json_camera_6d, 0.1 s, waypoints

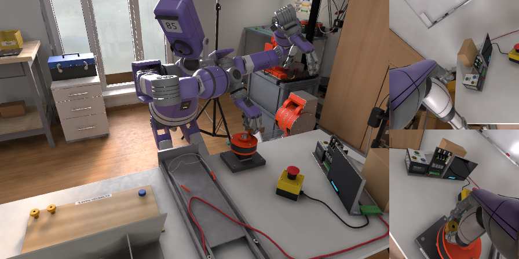R 224 0 1105, 1 86 51, 67 37 -64, 18, tips 15 30 124, 25 63 126, 6 63 125, -10 41 58. L 430 -251 1130, 1 86 50, -69 -36 62, 96, tips 15 12 123, 21 -106 124, 4 -106 125, -13 -107 122. Base. Camera 688, -1 -87 -50
{"right": {"position": [0.224, 0.000, 1.105], "rotation": [0.741, -0.350, 0.573, 0.672, 0.370, -0.641], "gripper": 0.018, "thumb": [0.015, 0.030, 0.124], "index": [0.025, 0.063, 0.126], "middle": [0.006, 0.063, 0.125], "ring": [-0.010, 0.041, 0.058]}, "left": {"position": [0.430, -0.251, 1.130], "rotation": [-0.720, 0.354, -0.597, -0.694, -0.357, 0.625], "gripper": 0.096, "thumb": [0.015, 0.012, 0.123], "index": [0.021, -0.106, 0.124], "middle": [0.004, -0.106, 0.125], "ring": [-0.013, -0.107, 0.122]}, "base": [0.000, 0.000, 0.000]}

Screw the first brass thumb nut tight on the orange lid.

{"right": {"position": [0.225, 0.000, 1.105], "rotation": [0.998, -0.042, 0.051, 0.065, 0.501, -0.863], "gripper": 0.004, "thumb": [0.015, 0.036, 0.123], "index": [0.024, 0.059, 0.125], "middle": [0.006, 0.060, 0.124], "ring": [-0.010, 0.041, 0.057]}, "left": {"position": [0.430, -0.251, 1.130], "rotation": [-0.722, 0.355, -0.594, -0.692, -0.358, 0.627], "gripper": 0.096, "thumb": [0.015, 0.012, 0.123], "index": [0.021, -0.106, 0.124], "middle": [0.004, -0.106, 0.125], "ring": [-0.013, -0.107, 0.122]}, "base": [0.000, -0.001, -0.001]}
